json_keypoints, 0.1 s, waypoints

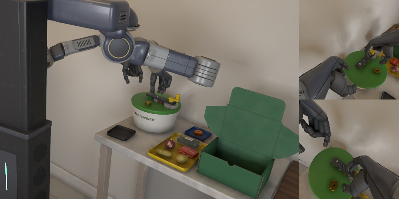R 500 -233 1002, 0 -1 -100, 97 -25 0, 46, tips 15 16 124, 24 77 125, 7 77 126, -10 41 62, -21 40 56. L 550 -97 1013, -32 -41 -85, -78 62 0, 32, tips 15 -14 124, 15 -79 125, 6 -44 74, -10 -40 66, -21 -39 59. Base. Camera -841 -644 1518, 88 29 -37, 36 -93 12
{"right": {"points": [500.9, -232.4, 1122.1, 468.2, -224.9, 1002.2, 532.5, -241.2, 1002.0], "thumb": [15.3, 15.5, 124.0], "index": [23.9, 76.8, 125.1], "middle": [6.8, 76.8, 125.5], "ring": [-9.6, 40.8, 61.6], "little": [-21.4, 39.6, 56.0]}, "left": {"points": [588.5, -47.4, 1115.3, 529.1, -80.4, 1013.0, 570.2, -112.9, 1013.0], "thumb": [14.8, -14.0, 124.3], "index": [15.1, -79.2, 125.4], "middle": [6.0, -43.6, 74.5], "ring": [-10.0, -40.1, 66.3], "little": [-21.4, -39.3, 59.5]}, "base": [0.0, 0.0, 0.000]}

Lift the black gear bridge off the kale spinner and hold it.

{"right": {"points": [531.2, -261.6, 1124.1, 498.8, -254.0, 1004.2, 562.8, -270.2, 1004.0], "thumb": [15.4, 14.7, 124.2], "index": [23.8, 77.0, 125.0], "middle": [6.8, 77.1, 125.5], "ring": [-9.6, 40.7, 63.4], "little": [-20.9, 39.5, 57.4]}, "left": {"points": [588.4, -47.7, 1115.4, 529.5, -80.7, 1012.8, 570.2, -113.0, 1013.0], "thumb": [14.8, -13.6, 124.3], "index": [14.8, -78.9, 125.4], "middle": [6.0, -43.6, 74.7], "ring": [-10.0, -40.2, 66.4], "little": [-21.1, -39.3, 60.2]}, "base": [-0.4, -0.2, 0.000]}
